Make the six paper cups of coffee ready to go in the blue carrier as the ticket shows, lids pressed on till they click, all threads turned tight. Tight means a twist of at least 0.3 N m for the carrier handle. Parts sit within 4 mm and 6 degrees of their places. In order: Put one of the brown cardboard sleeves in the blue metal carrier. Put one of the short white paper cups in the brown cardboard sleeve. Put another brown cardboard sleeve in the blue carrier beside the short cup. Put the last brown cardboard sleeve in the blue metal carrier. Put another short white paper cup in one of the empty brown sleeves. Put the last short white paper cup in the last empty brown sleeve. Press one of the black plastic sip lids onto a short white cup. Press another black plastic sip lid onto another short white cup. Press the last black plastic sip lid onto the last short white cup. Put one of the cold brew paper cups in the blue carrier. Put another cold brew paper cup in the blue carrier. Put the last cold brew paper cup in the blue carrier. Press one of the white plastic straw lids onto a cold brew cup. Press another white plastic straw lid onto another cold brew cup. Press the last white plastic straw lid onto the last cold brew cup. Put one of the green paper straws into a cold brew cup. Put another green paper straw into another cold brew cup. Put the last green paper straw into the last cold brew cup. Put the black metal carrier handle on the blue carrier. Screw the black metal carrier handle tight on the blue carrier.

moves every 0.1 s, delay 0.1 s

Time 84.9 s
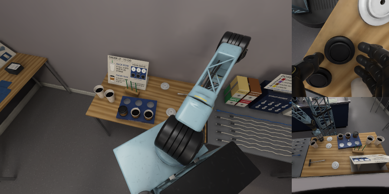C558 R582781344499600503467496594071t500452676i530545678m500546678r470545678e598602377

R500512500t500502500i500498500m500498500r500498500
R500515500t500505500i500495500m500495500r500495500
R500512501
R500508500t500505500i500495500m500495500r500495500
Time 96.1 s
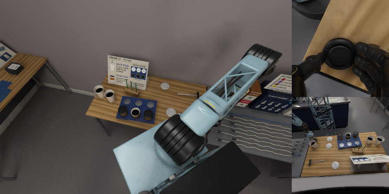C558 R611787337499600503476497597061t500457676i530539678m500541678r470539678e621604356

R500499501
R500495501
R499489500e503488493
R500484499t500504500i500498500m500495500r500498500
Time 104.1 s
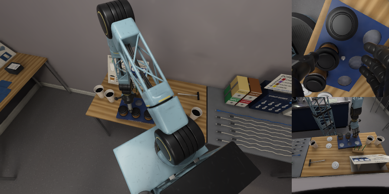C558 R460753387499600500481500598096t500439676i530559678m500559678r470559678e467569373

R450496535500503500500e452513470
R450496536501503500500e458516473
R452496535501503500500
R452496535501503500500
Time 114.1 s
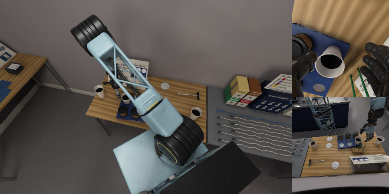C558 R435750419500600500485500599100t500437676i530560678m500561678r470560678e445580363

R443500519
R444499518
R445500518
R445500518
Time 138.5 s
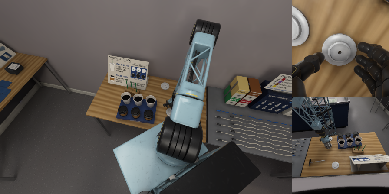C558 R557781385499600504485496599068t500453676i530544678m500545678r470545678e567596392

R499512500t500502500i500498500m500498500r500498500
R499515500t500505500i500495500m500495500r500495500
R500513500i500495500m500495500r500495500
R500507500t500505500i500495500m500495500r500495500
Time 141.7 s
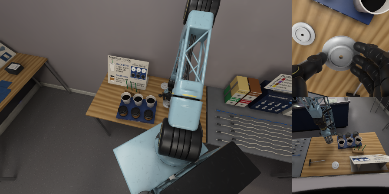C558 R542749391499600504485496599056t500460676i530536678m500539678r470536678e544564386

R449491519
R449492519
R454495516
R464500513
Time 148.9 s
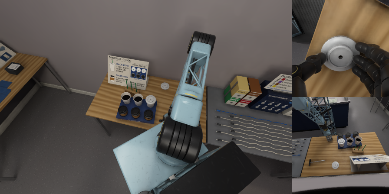C558 R547787353499600503485497599057t500458675i530539678m500538677r470540678e569612395

R500496500
R500489500
R500483500
R500483500
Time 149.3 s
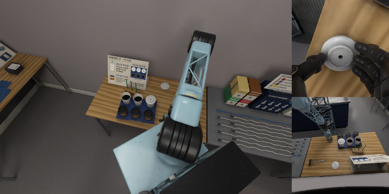C558 R547785353499600503485497599056t500458675i530537677m500538677r470540678e569610394

R500486499
R500492500
hold
hold
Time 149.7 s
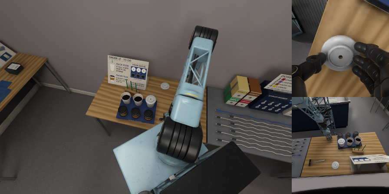C558 R548779353499600504485496599056t500458675i530537677m500538677r470540678e568604394

hold
R500492500
R500483500
R498470502
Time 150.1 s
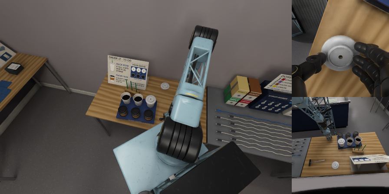C558 R547777353499600504485496599056t500458675i530537677m500538677r470540678e568601393

R495462504
R490457508
R486459511e480451490
R481464516e474454490
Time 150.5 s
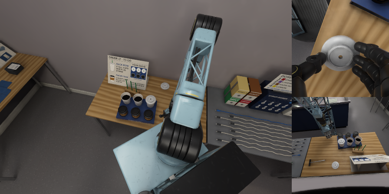C558 R546764355499600504485496599056t500458675i530537677m500538677r470540678e564587391

R477469520e468459491
R472474524
R467479528
R463485532
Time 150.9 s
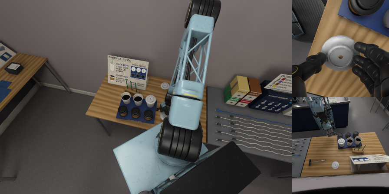C558 R537751362499600504485496599056t500458675i530537677m500538677r470540678e552570387

R459489535
R457491538
R456492538
R456492538
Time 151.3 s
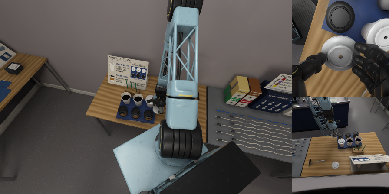C558 R519745378499600503485497599056t500458675i530537677m500538677r470540678e526560385

R456492538
R455492538
R456493537
R457493536
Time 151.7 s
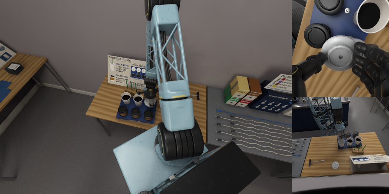C558 R504743392499600503485497599056t500458675i530537677m500538677r470540678e509558382

R460496534
R469505527
R478514519
R489519510
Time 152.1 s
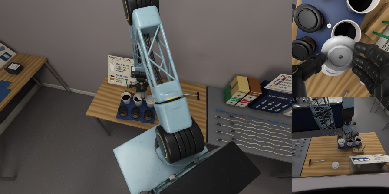C558 R488742406499600503485497599056t500458675i530537677m500538677r470540678e492559379

R496517505
R500511501
hold
hold
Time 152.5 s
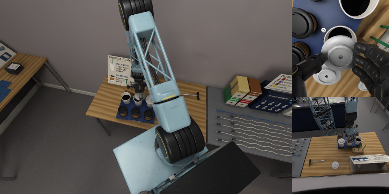C558 R485748409499600503485497599056t500458675i530537677m500538677r470540678e488566382

R500499499
hold
hold
R495504499
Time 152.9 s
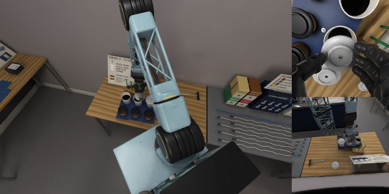C558 R485748408499600503485496599056t500458675i530537677m500538677r470540678e489566382

R489508498
R486513497
R488514498
R493513498
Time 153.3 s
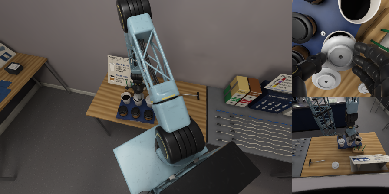C558 R481752408499600503485497599056t500458675i530537677m500538677r470540678e485570383

R497509500
R499507500
R500507500
R500507500
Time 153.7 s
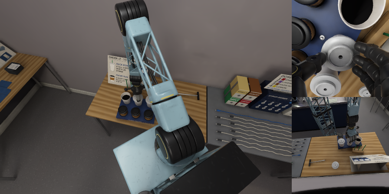C558 R480755408499600503485497599056t500458675i530537677m500538677r470540678e484572384

R500509500
R500509500t500502500i500502501m500501501r500498500
R500510500t500498501i500505501m500504501r500502500
R500510500500500500500t500495501i500508501m500506501r500504500
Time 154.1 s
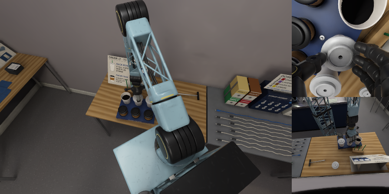C558 R480756408499600503485497599057t500458675i530537677m500538677r470540678e484573385

Ri500508501m500507501r500505500
Rt500494501i500510501m500508501
Rt500493501i500511501m500509502r500502500
Rt500492502i500512502m500510502
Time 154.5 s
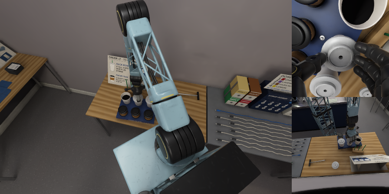C558 R480756408499600503485497599058t500458675i530539677m500539677r470544678e485573385

Rt500491502m500511502
R500506500t500491502i500500501m500513503
R500502500t500490502i500496500m500514503
R500497499t500490501m500514502
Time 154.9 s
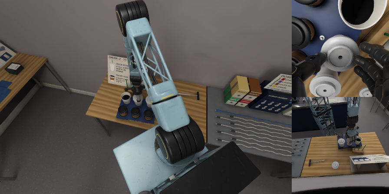C558 R480756408499600503485497599060t500457675i530549679m500540677r470544678e484573385

R500491498t500491501
R500478499m500500499
R500464500t500503500m500494499
R502458502t500505499m500493499
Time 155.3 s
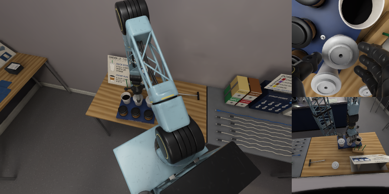C558 R480750407499600503485496599081t500447677i530545679m500551678r470545678e485565380

R506460504t500506499m500495500
R514474511m500497500
R522490518
R531508526
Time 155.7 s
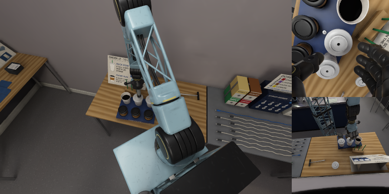C558 R482737410499600504485496599070t500452676i530545679m500545678r470545678e486556375

R538518532e524520522
R541523534
R542523534
R542523534
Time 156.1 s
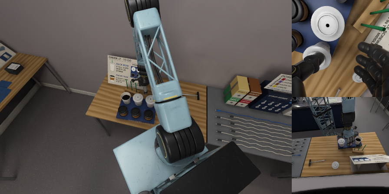C558 R498743423499600503485497599069t500453676i530545679m500545678r470545678e499566385

R542523534
R541523535
R541523535
R542523534
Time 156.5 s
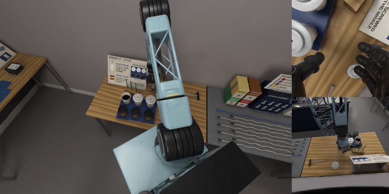C558 R515753436499600502485497599069t500453676i530545679m500545678r470545678e511578393

R542523534
R542523534
R541523534
R541523534
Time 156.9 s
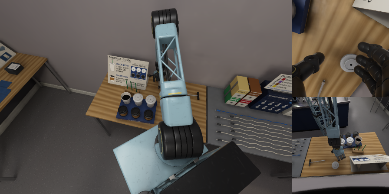C558 R530761448499600502485497599069t500453676i530545679m500545678r470545678e520588397

R541524533
R534527527
R525531520
R514529512
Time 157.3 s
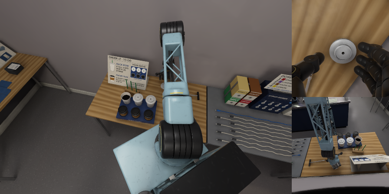C558 R546771461499600502485498599068t500453676i530545679m500545678r470545678e531603401

R506523505
R501513501
hold
hold
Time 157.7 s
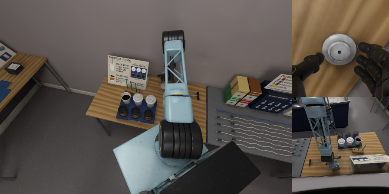C558 R550781464499600503485497599068t500453676i530545679m500545678r470545678e534614402

hold
R500506500
R500513500t500502500i500498499m500498500r500498500
R500516499t500505500i500495499m500495500r500495500
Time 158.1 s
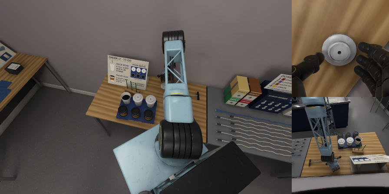C558 R550781464499600503485497599068t500453676i530545679m500545678r470545678e534614402

R500513500i500495500
R500507499t500505500i500495500m500495500r500495500
R499503500t500501500i500500501m500499500r500499500
R500502500t500503500i500499500m500498500r500498500
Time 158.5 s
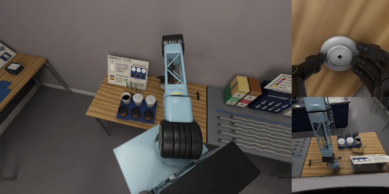C558 R550787464499600503485497599059t500458676i530539678m500540678r470540678e534619402

R500504500t500505500i500498500m500497500r500497500
Rt500505499
hold
R500500499
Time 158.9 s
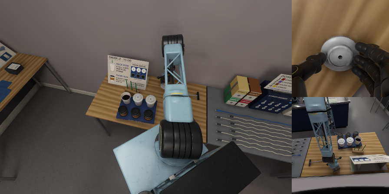C558 R550787464499600503485497599057t500459676i530538678m500539678r470538678e534620403

R500496499
R500490500
R500483500t500504500i500497500m500497500r500497500e494486500
R500482500t500504500m500496499e494482498
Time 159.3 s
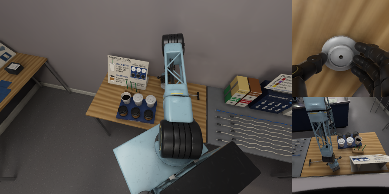C558 R550784464499600503485496599055t500460675i530538678m500539678r470537678e534616402

R499485499t500504500e496486499
Re499492499
R500497500t500503500
Rt500502500m500497500
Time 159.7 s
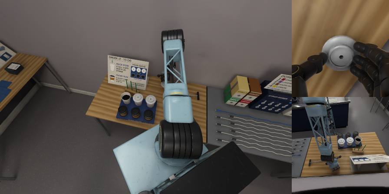C558 R550780464499600504485496599054t500461676i530535678m500538678r470535678e533612402

Rr500501500
Ri500501500
R500496500t500501500
R500489500
